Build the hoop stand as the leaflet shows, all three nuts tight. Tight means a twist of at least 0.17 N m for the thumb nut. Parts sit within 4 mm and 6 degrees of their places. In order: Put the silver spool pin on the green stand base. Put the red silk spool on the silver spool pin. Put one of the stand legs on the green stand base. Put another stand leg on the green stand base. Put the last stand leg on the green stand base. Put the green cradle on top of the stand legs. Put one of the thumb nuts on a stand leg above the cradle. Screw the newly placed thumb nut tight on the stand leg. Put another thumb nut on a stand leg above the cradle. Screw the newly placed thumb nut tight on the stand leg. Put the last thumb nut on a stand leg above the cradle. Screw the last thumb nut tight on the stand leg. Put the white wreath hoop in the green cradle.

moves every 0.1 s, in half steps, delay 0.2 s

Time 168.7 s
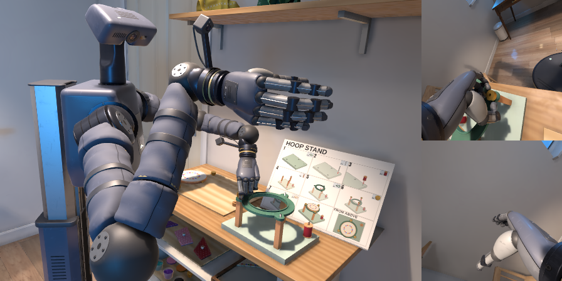C516 R538513370600500496496507400096t515488623i521606624m504606625r487607622l472604602e472572349 L531620500499600501500499600019t517477607i517429607m507457572r490460563l479461557e489572588

L498500501500406500500e464596481
L499500503500394500500r500500501e476600458
L501500502500396500500
L503500501502414499500
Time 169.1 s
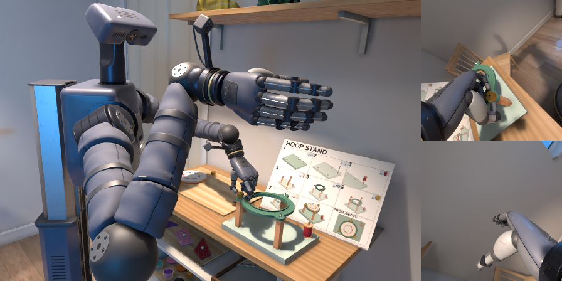C516 R538513370600500496496507400096t515488623i521606624m504606625r487607622l472604602e472572349 L530620500499600501437499577019t517477607i517429607m507457574r490459566l479461559e482583590

L500500500502442499500
L498500501502472499500
Lm499499501
hold
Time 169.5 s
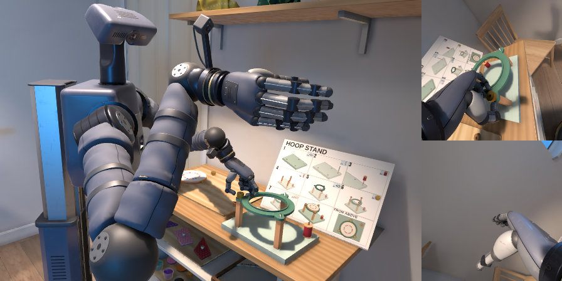C516 R538513370600500496496507400096t515488623i521606624m504606625r487607622l472604602e472572349 L530619500500600499403500525019t517477607i517429607m507457574r490459566l479461559e482594580

hold
hold
L502502499t501496500i500504500
Lt501495500i500505500
